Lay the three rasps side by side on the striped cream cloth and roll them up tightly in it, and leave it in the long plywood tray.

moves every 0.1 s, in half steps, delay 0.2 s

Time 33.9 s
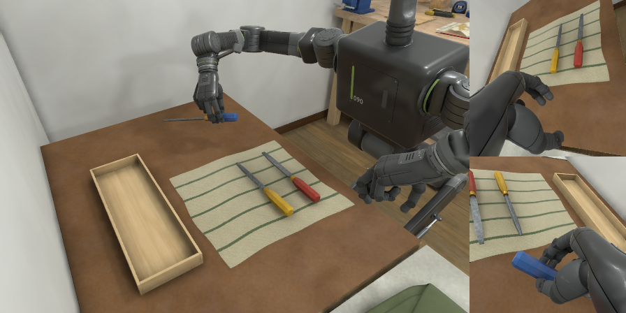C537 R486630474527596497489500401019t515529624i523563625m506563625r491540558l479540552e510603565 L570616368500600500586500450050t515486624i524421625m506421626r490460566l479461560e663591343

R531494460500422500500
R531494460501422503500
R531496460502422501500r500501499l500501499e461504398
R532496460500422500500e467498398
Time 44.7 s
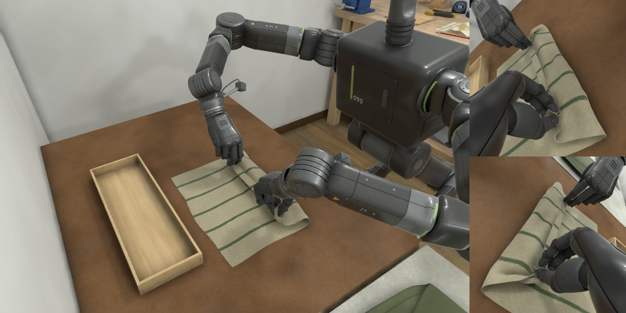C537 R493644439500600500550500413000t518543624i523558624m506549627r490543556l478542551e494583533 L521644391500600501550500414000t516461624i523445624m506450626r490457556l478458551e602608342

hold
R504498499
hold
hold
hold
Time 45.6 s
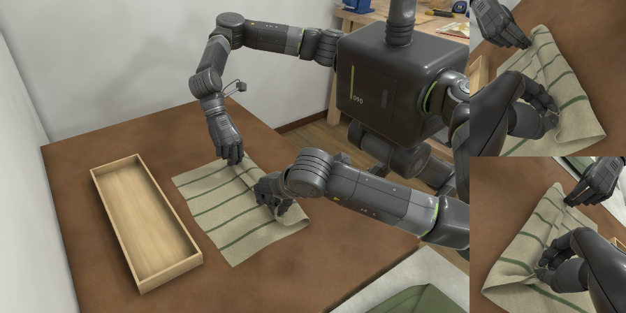C537 R493644439500600500550500413000t518543624i523558624m506550627r490543556l478542551e494583533 L521644390500600501550500414000t517461624i523445624m506450626r490457556l478458551e602608342

R497494509t496472501i501519501m500527500r500498508l501498507 L507494492t498526501i500479501m500477500r500502508l501502507
R497494509t498476500m499520499r500498506 L506494494500502500500t499522500i500481499m499482499r500502506
R496490507t499489500m500511499r500499503 L504490493t500510500i500490500m499491499r500501503l500501503
R491474501t500496500l500500502 L497474490i500497500
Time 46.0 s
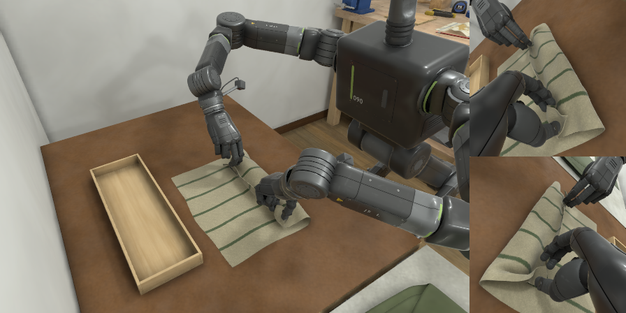C537 R492643440500600500550500413039t515521625i524576626m507573626r490541564l479539556e494583535 L522643389500600501550500414038t515480625i523426626m507427626r490459564l479460558e604608342

R482460492m500501500r500500501 L484460486r500500501
R455464476e493490464 L457466473
R429480461e488498437 L430480457
R412492453e487506422 L415492446
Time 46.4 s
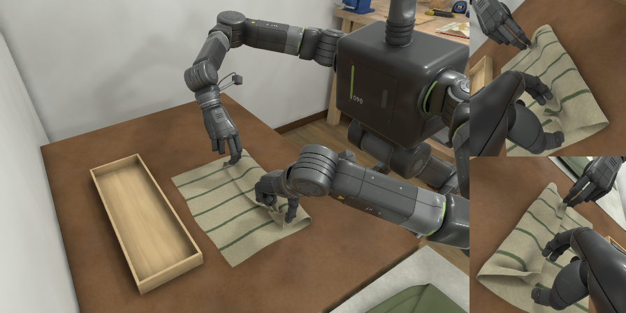C537 R489638440500600500550500413051t515514625i524579625m506580625r490540566l479539559e494581532 L520638386500600501550500413051t515486625i523420625m506421626r490460566l478461560e600606342

R410498453e489514414 L415498446
R414502454e494516407 L419504447
R420510456 L422508450
R439526469 L443526464
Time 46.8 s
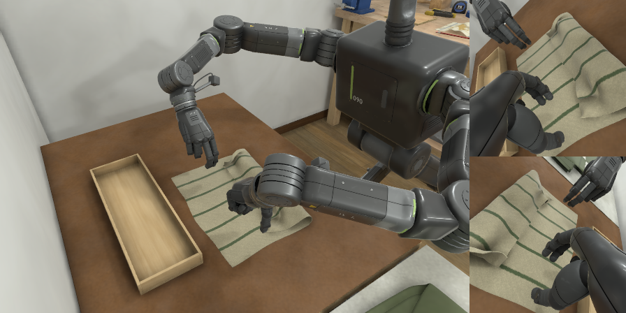C537 R471636430501600500550500413050t515514625i524579625m506579625r490540566l479539559e492583515 L503637375501600501550501413051t515486625i523420625m506420626r490460566l478461560e585603350

R462540481 L465540478
R485538493 L486538491
R498526499 L496526499
R501512503 L502514501
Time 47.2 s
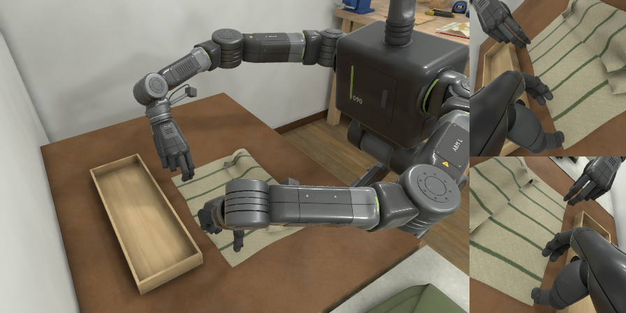C537 R459643424501600500550500413050t515514625i524579625m506579625r490540566l479539559e492589503 L492643368501600501550501413051t515486625i523420625m506420626r490460566l478461560e576603357

hold
hold
R502498501
R502500501
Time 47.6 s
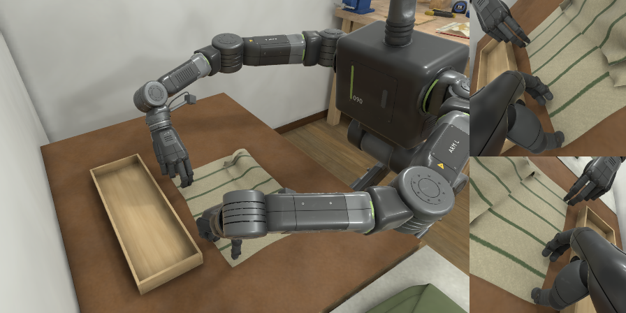C537 R459646424500600500550500413050t515514625i524579625m506579625r490540566l479539559e492590503 L491646368501600501550500413051t515486625i523420625m506420626r490460566l478461560e576605357

R501504504 L505500504499498502500
R497510508500498500500 L507506504497498501500
R497516508 L508514503
R501520504 L504518501
R502516501 L502516501
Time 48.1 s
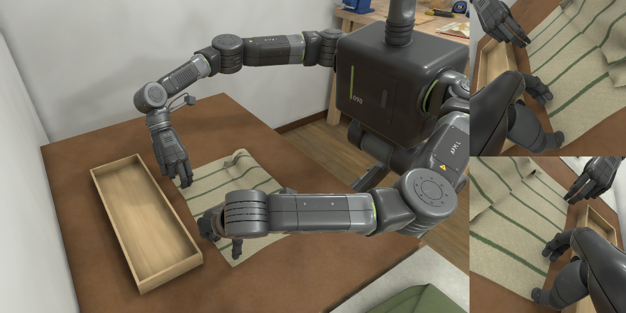C537 R458647425500600500550500414050t515514625i524579625m506579625r490540566l479539559e492592503 L492647368500600500550500414051t515486625i523420625m506420626r490460566l478461560e577606356

R502510501 L502510501
hold
hold
Rt500501500i500499500 Lt500499500i501501500m501500500
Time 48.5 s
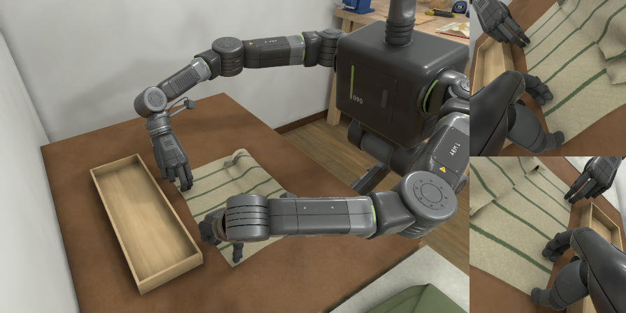C537 R458650425500600500551500414050t515514625i524579625m506579625r490540566l479539559e492593503 L492650368499600500550500414051t515486625i523420625m506421625r490460566l478461560e577607356

R502506501t500506500i500495500m500495500 L502506501t500495500i501505500m500505500
R503506499 L501506503
R505506497i500495500 L501506504t500495500i500505500m500505500
R505506497t500505500i500495500m500495500 L501506503t500495500i500505500m500505500
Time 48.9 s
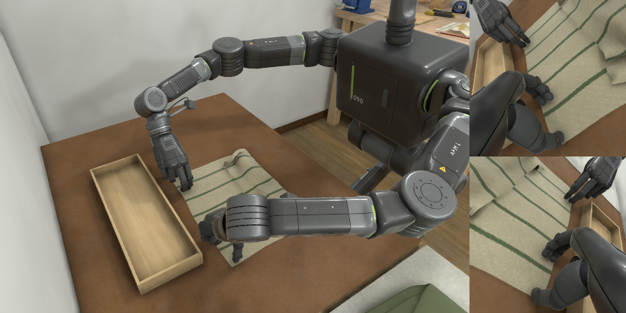C537 R458650425500600500551500414046t515515625i524576626m506577625r490540566l479539559e492593502 L492650369499600500550500414046t515484625i524423626m506423625r490460566l478461560e577607356

R505506497t500505500i500495500m500495500 L501506503t500495500i500506500m500505500
R503506497i500494500m500495500 L501506503m500505500
R505506497t500506500i500494500m500495500 L501506503t500495500i500506500m500505500
Rt500506500i500494500m500495500 L501506503t501495500i500506500m500505500
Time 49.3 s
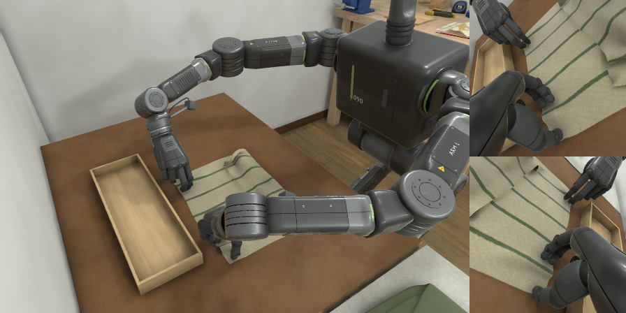C537 R459650424500600500550500414039t515518625i524572626m506572625r490540566l479539559e492593501 L491650370500600500550500414039t514481625i524427626m506428625r490460566l478461560e576607357

R504506499t501507499i500493499m500495500 L499506504t501494500i500507500m500505500
R503506499t501507499i500493499m500495500 Lt500494500i500507500m500505500
R503506497t501507500i499493500m500495500 L501508503t500494500i500508500m500505500
R504504499i499494500m500495500 L501506503t500494500i499504499m500505500
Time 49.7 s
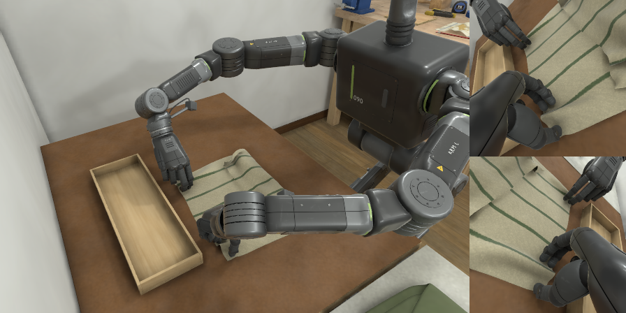C537 R459650423500600500551500414028t515523624i524567626m506566625r490540566l479539559e492593501 L491650370500600500550500414028t515476625i524431626m506434625r490460566l478461560e576607357

R504506499t500504500i499494500m500495500 L501508503t500494500m500505500
R503506499t500506500i500492499m500495500 L501506503t500494500m500505500
R503506497t500506499i500492499m500494499 L501506504t500494500m500506500
R503506499t500506500i500493500m500494500 Lt500493499
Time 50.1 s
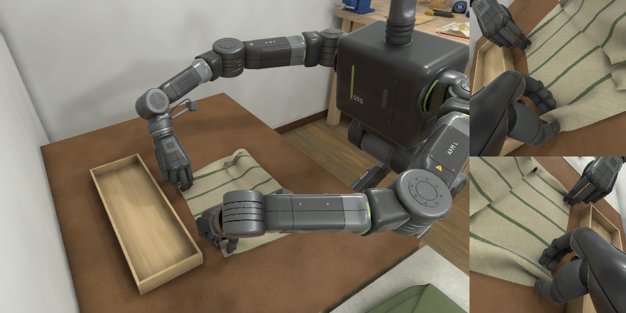C537 R460650422500600500551500414018t515528625i524561626m506561626r490540566l479539559e492593501 L490650371500600500551500414018t515470625i523435625m506439626r490460566l478461560e576607358

R503506499t500506500i500494500m500494500 L501506504t500493499m500506499
R504506499i500493500m500495500 L501506504t500494499m500504499
R504508499t500506500i500493499m500494500 L501506503t500495500m500501500
R503506499t500506499i500493498m500494499 L501506503
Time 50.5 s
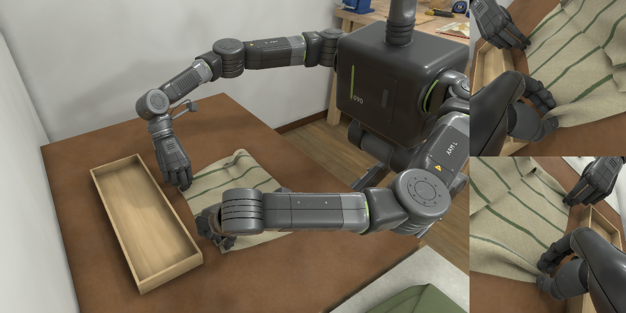C537 R460650421500600499551499414005t515534625i524554626m507555626r490540566l479539559e492593500 L490650372500600500550500414008t515462624i523436625m506444625r490460566l478461560e575607358

Rt500507499m500499499 L501506503t500496500m500499500
R501508503t500507499i499497499 Lt501494500
Rt500506498m499497498
Rt501511496i497495498m499493497r500500497l500500498 Lt501494499
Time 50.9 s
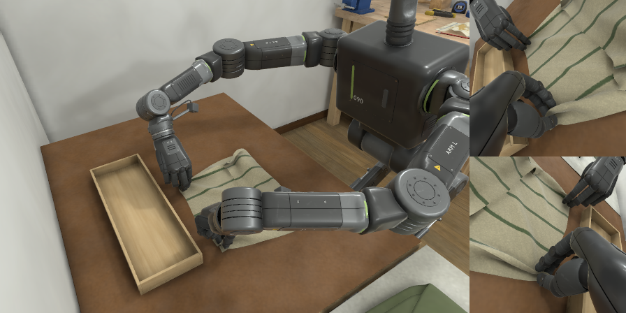C537 R461650421500600500551500414000t515537625i525549625m507554625r490540566l479539559e493593500 L490650372500600500550500414005t514459625i523436625m506443625r490460566l478461560e575607358

Rt502516494i497491497m499490496 Lt501496499m500501500
Ri497492497r500500497l501500497 Lt501493497i500503499m500504498r500500499l501500499
Rr500500497 Lt502488495i500505499m499506497r500500497l501500497
Rr500500497l501501498 Lt502486494i499506498m499508497
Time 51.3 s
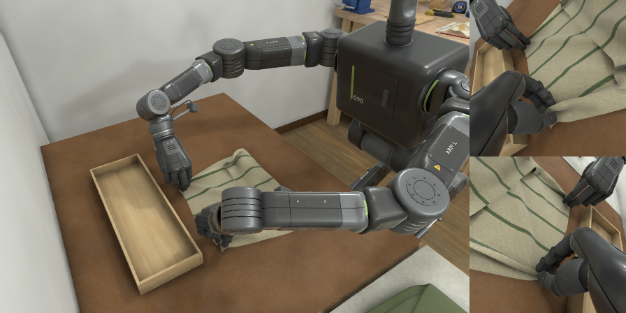C537 R461650421500600500551500414000t514538624i524549625m506552625r490540563l479539557e493593500 L490650372500600500550500414002t515456625i523436625m506442625r490460566l479461559e575607358

Rr500500497l500500498 Lr500500497
Rr500500497l500500498 Lr500500497l501500497
Rl500500498
Rr500501497l500501498 Lr500500497
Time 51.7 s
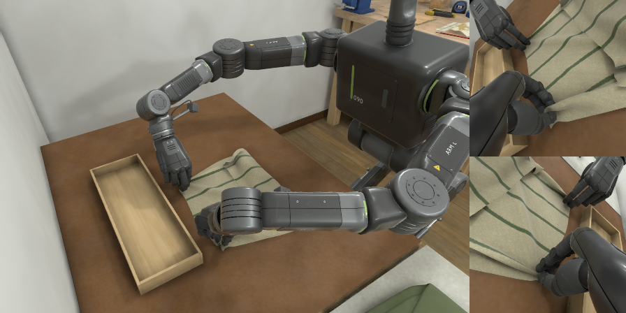C537 R461650420500600500551500414000t514538624i524549625m506552625r490540560l479539555e493593500 L489650373500600500550500414000t516454624i523440624m506443625r490460562l479461556e575607358

Rl500501498 Lr500499497l500500498
Rl500501498 Ll500500498
R501506503r500501499 Lr500499497l500499498
R506492506l500501499 L508490503
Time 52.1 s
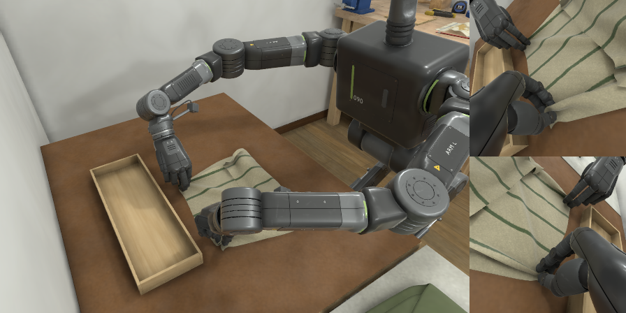C537 R461650420500600500551500414000t514538624i524549625m506552625r490541557l479541552e493593500 L489650373500600500550500414000t516454624i523440624m506443625r490459559l479461553e575607358

R514470509r499501499 L515470507r500499498
R523442514r499501499 L523442512l500499499
R533418520500502500500r499501499 L532422519502500501500r499499499
R542414525e498452544 L541418522r499499499
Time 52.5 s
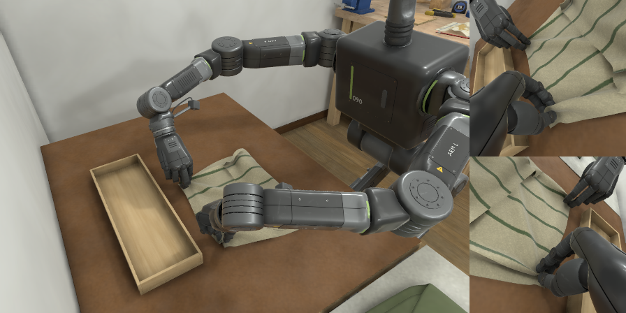C537 R463645422500600500551500414000t514538624i524548625m506552625r490542556l478542551e492590504 L491645374500600500550500414000t516454623i523440624m506443625r490458557l479460552e577606356

R546420526e501450540 L546422526l500499500
R551426530 L552428528
R557432532r500501500 L555434531
R563444538 L562444536r500499500e536482474
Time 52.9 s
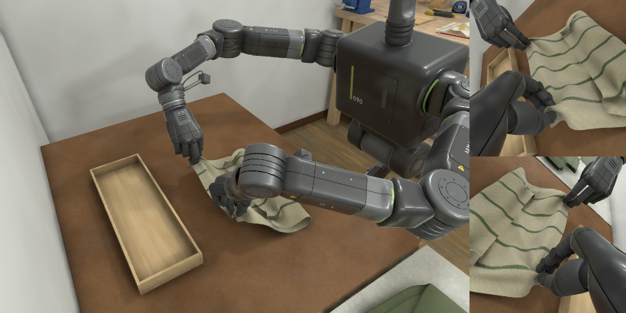C537 R472628427500600500550500413000t514538624i524548625m506552625r489543556l478542551e492580515 L501628379499600500550500414000t516454623i523440624m506443625r490457556l478459551e584601350

R569452540 L567454540e540484476
R574464544 L574466542e544492477
R578474543 L578474545e543498479
R581492547 L578492545e545504479
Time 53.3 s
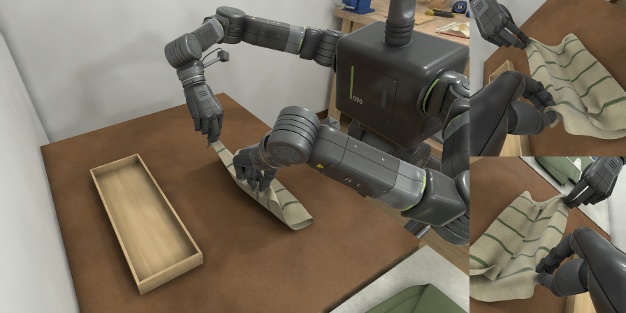C537 R486618435499600500550500413000t514538624i524548625m506552625r490543556l478542551e494574528 L514618387499600500550500414000t516454623i523440624m506443625r490457556l478458551e593598345

R581502547 L578504545
R579516546e516502554 L578518545
R576530545e516506548 L576530545
R569544540 L569542540
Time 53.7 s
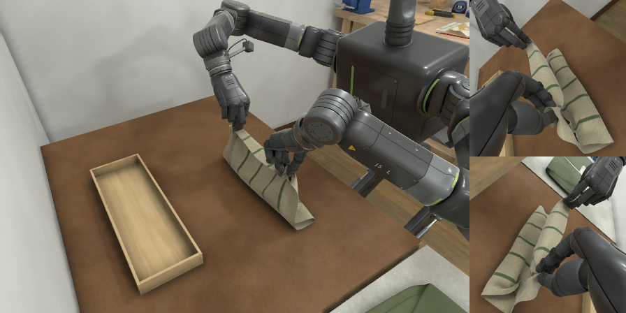C537 R502618445500600500550500413000t514538624i524548625m506552625r490543556l478542551e498574541 L530619396499600500550500414000t516454623i523440624m506443625r490457556l478458551e603599340

R565556539 L562554536
R556566534 L553564531
R547572529 L546572526
R537570521e504518514 L538568524
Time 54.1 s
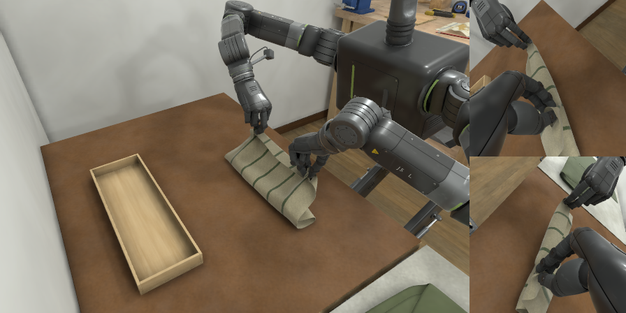C537 R516629452500600500550500413000t514538624i524548625m506552625r490543556l478542551e500578549 L543630404500600500551500414000t516454623i523440624m506443625r490457556l478458551e613604338

R530560517e502514507 L530558517
R521544512 L521544512
R514528509 L515530507
R507512504 L507514504
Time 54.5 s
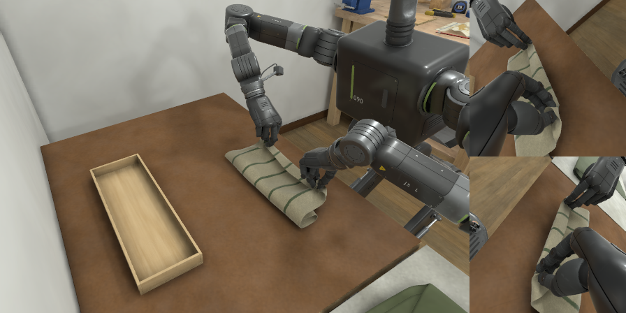C537 R522642456500600500550500413000t514538624i524548625m506552625r490543556l478542551e501582551 L549643407500600501550500414000t516454623i523440624m506443625r490457556l478458551e619610338

hold
R504500501
L502498501
hold
hold
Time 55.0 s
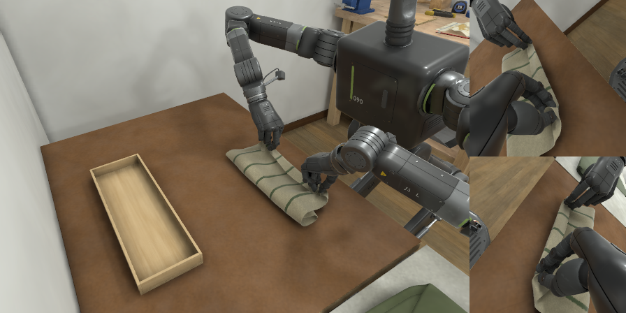C537 R523644456500600500550500413000t514538624i524548625m506552625r490543556l478542551e501583552 L550645408500600501550501414000t516454623i523440624m506443625r490457556l478458551e620610338

R499498504t502508497i499500500m500499499r500499501l500500501 L503498499t500497498i501498501m500500499r500501501l500500501
R497496508t501486501i503524504m501519502r500500503l501498503 L506496496t499521503i501482503m501482502r500500503l500500503
R497494509t501465501i502541502m500538501r500498508l501497505 L507494492t499542502i501469502m501468501r500502508l501502506
R497492509t500460500i502539500m500539500r500499505l500499504 L507492492t499541502i500470500m500465500r500501505l500502504
R497492508i499526498l500499503 L504492493t499531498l500501502
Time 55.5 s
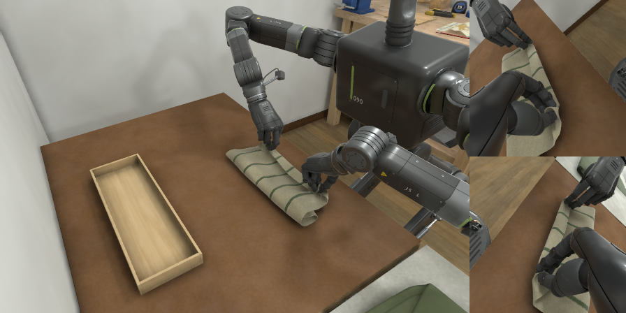C537 R522644457500600500550500413011t515534625i525559628m507561626r490543558l478540553e501583553 L551644407500600501550500414015t516462625i524430626m506434626r490457558l478459553e621610338

R496492507i498514496m499511498r500500502 L504492493r500500502l500500502
R496478505502502501500l501500502 L504478493500498500500t500507499e505482497
R497456501502504501500r500500502l501500502 L501458496500494500500i500499500r500500502
R494452494499520497500m500501500r500500502 L492452497502480501500r500500502l501500501
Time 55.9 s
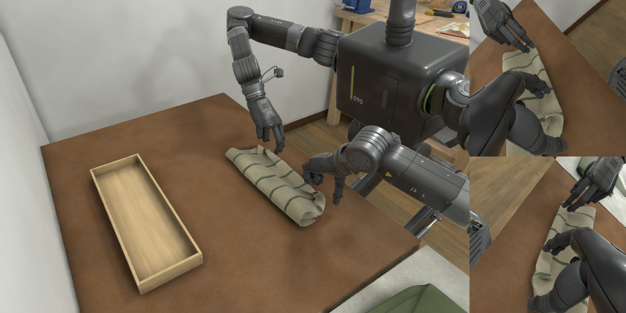C537 R521643459500600500550500413080t515499624i524593626m506594625r490541563l478539557e502582555 L551643406500600501550500414080t515500624i524405625m506405625r490459563l478460557e622608338

R487466487499540496500l500500502 L482466496504460499500r500501501
R483482482499552496500r500499501 L477482494505448497500r500501501
R482492479499556496500 L474490495505444497500l500501501
R482496479497556495500e501484498 L473494493505444497500
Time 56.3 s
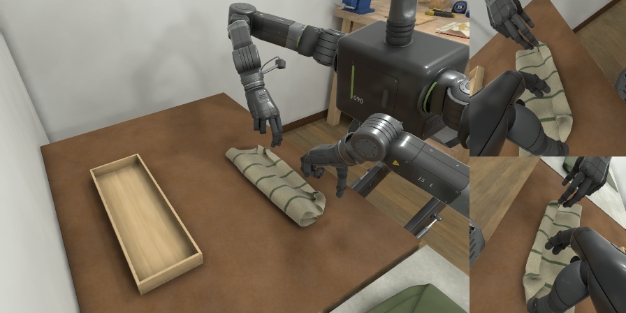C537 R519635457502600500532499405082t515498624i524595625m506596625r490541565l479539559e504579556 L549635405500600502566502425082t515502625i524405625m506405625r490459565l479460559e622605337

R483496482497556495500e501480492 L475496494504444499500
R481494481497556495500e498480489 L477496494504444499500
R481496481497556495500 L477498494504444499500
R481498481499556496500 L474496495506444500500
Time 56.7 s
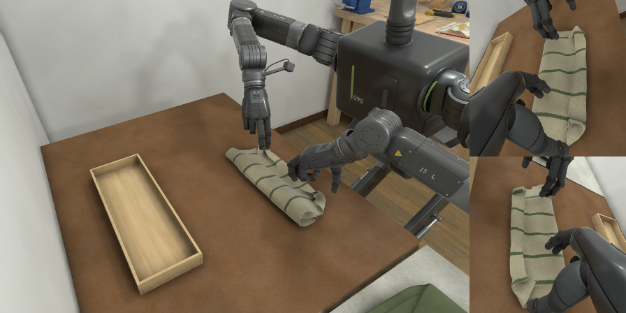C537 R515634453505600498492498400083t515498624i524595625m506596625r490540566l478539560e504576555 L543634403500600506591502458082t515502625i524405625m506405625r490460566l478461560e620604337

R483496482499556496500 L474496495506444500500
R483496482497556495500 L476496496504444499500
R483496482497556495500 L477496494505446497500
R483498482499556496500e484484448 L477498494505446497500e447496512
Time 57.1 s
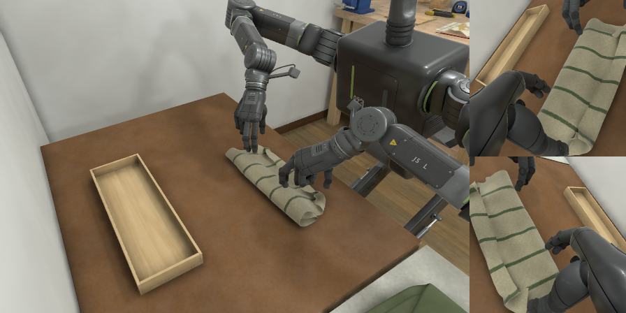C537 R511634449507600494454498411083t515498624i524595625m506596625r490540566l478539560e501574549 L537634402498599510600503497082t515502625i524405625m506405625r490460566l478461560e613605339

R484498480499558496500e482480441 L475498494505444497500
R485502482499552496500e483488444 L479502495504448499500
R488508485499542497500e487492451 L482508496503458499500
R492516491498526499500 L490516499500474500500
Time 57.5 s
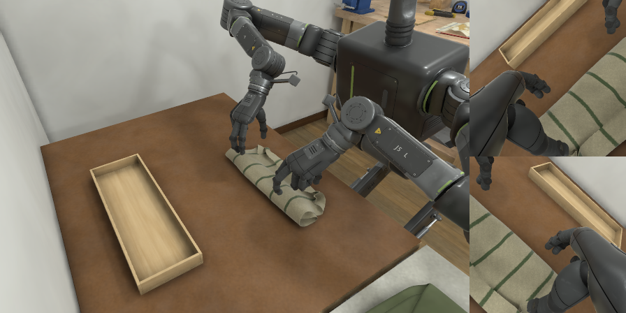C537 R507634444508599490423500437083t515498624i524595625m506596625r490540566l478539560e497571538 L532634401495599512593500536082t515502625i524405625m506405625r490460566l478461560e602605341

R497520497500512500500 L496520501500488500500
R500516500 L501516503
R504506501500500500500
L502500501
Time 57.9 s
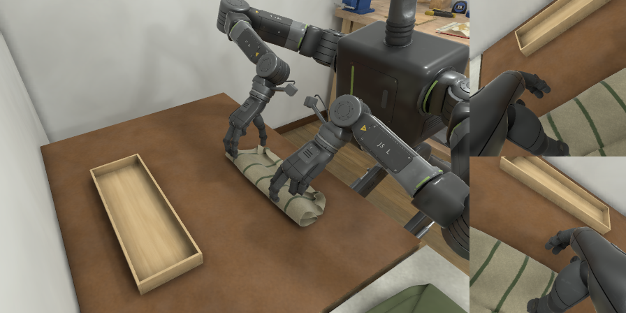C537 R505638443507599489413500450083t515498624i524595625m506596625r490540566l478539560e496572533 L530638400493599512586500551082t515502625i524405625m506405625r490460566l478461560e599607343

hold
hold
R499506502 L503504499
R497518501 L503514499
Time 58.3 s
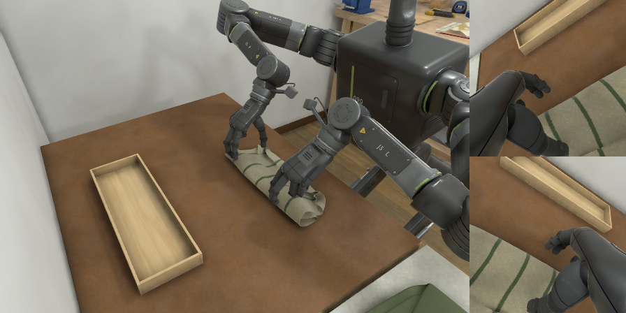C537 R505638443507599488413500450083t515498624i524595625m506596625r490540566l478539560e496572533 L530638400493599512586500550082t515502625i524405625m506405625r490460566l478461560e599607343

R498530499 L503528499
R498538499 L503538499
R500538500 L502538501
R502532501 L502532501
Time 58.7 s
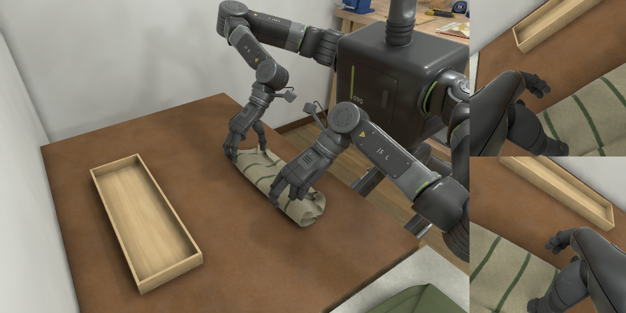C537 R505643442507599488413500450083t515498624i524595625m506596625r490540566l478539560e495576532 L530643400493599512586500550082t515502625i524405625m506405625r490460566l478461560e601611343

R502524501 L501524503
R502516501e498506493 L502516501
R502506501 L502506501
L502502501
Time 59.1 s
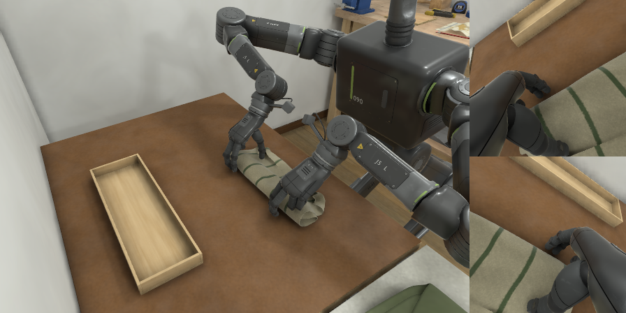C537 R505649442507599488413500450083t515498624i524595625m506596625r490540566l478539560e494579531 L530649400493599512586500550082t515502625i524405625m506405625r490460566l478461560e602614344

Lm500499500
hold
Rt500503500i500499500m500498500 Li500501500m500501500
Rt500507500i500495500m500495500 Lt500496500i500505500m500505500
hold
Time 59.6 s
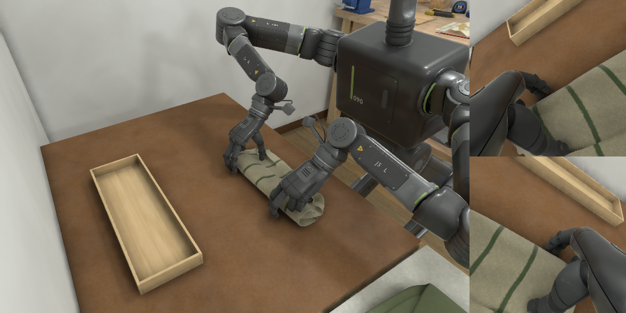C537 R505650442507599488414500450082t515498624i524595625m506596625r490540566l478539560e494579531 L530650400493599512586500550082t515502625i524405625m506405625r490460566l478461560e602614344

R502500501t500507501i500495500m500494501 Lt500496500i500505500m500505501
Rt500507501i500495500m500494501 Lt500496500i500505500m500506501
Ri500495500 Lt500496500i500505500
Rt500503500i500495500m500495500 Lt500496500i500505500m500505500
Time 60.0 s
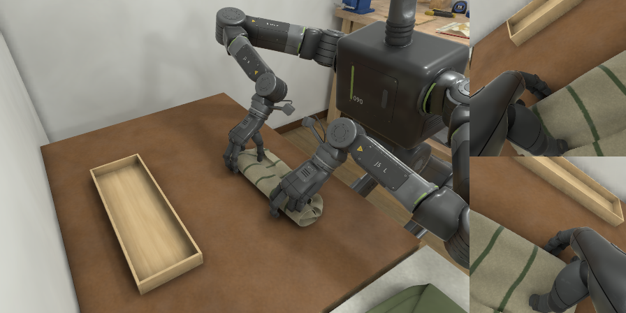C537 R504650442507599488414500450069t515507625i524589625m506593625r490540566l478539560e494579531 L530650400492599512586501550073t515497625i524411625m506408625r490460566l478461560e602614343

Rt500502500i500495500m500495500 Lt500496500i500505500m500505500
Ri500495500m500495500 Lt500496500i500505500m500505500
Rt500503500i500495500m500495500 Lt500496500i500505500m500505500
Ri500495500m500495500 Lt500496500i500505500m500505500
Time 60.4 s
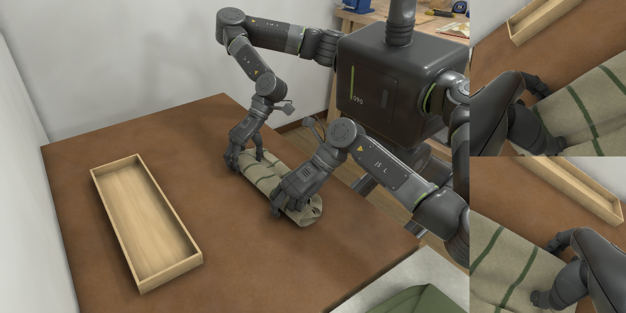C537 R504650442506599488414500450061t515510625i524583625m506589625r490540566l478539560e494579531 L530650400492599512586501550063t515493625i524417625m507411625r490460566l478461560e602614343

Ri500495500m500495500 Lt500496500i500505500m500505500
Rt500503500i500495500m500495500 Lt500496500i500505500m500505500
Ri500495500m500495501 Li500505500m500505500
Ri500495500m500495501 Lt500496500i500505500m500505500
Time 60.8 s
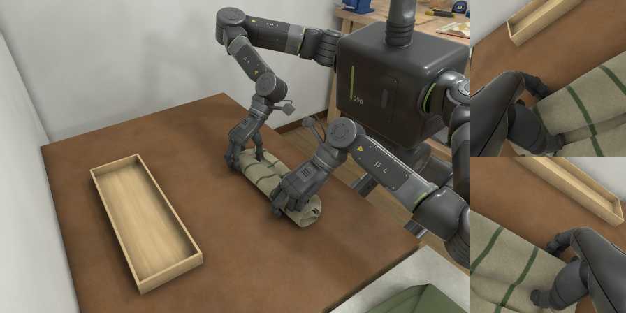C537 R504650442507599488414500450056t515511625i524580626m507585625r490540566l478539560e494579531 L530650400493599512586500550056t515490625i524422626m507415625r490460566l478461560e602614343

Ri500495500m500495500 Li500506500m499505501
Ri500494500m500495500
Rt500504500m500494500 Li500503500m500505501
Ri500499500m500495500 Lt499500500i500501500m500505500
